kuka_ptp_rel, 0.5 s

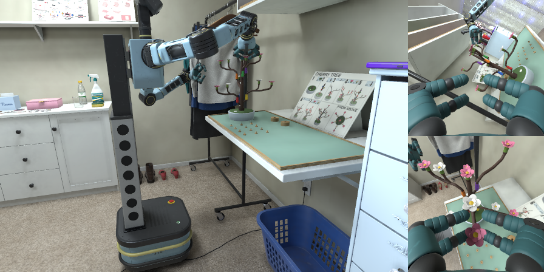R joints 99 62 -77 97 118 -70 61, 534 -176 1170, 29 64 -71, 91 -42 0, 16, tips 19 -16 109, 19 16 109, -19 16 109, -19 -17 110. L joints -9 17 24 121 115 -74 -39, 422 200 1091, 42 -89 18, -32 -33 -89, 20, tips 19 18 109, 19 -18 109, -19 -19 109, -19 19 109. Torso joints 706. Base. Camera -68 -1425 1168, 27 92 -29, 96 -29 -3

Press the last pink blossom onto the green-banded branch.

R: PTP_REL {A1 -1.13, A2 0.97, A3 -0.14, A4 0.84, A5 -0.16, A6 0.86, A7 -0.74}
R: GRIP(35.9)
R: SET_thumb({thumb_x 0.5, thumb_y -10.0, thumb_z 0.8})
R: SET_index({index_x 0.0, index_y 10.0, index_z 1.5})
R: SET_middle({middle_x 0.0, middle_y 14.2, middle_z 1.6})
R: SET_ring({ring_x 0.0, ring_y -13.0, ring_z 1.2})
L: PTP_REL {A1 0.04, A2 0.01, A3 -0.07, A4 -0.03, A5 -0.05, A6 0.03, A7 0.00}
L: GRIP(20.6)
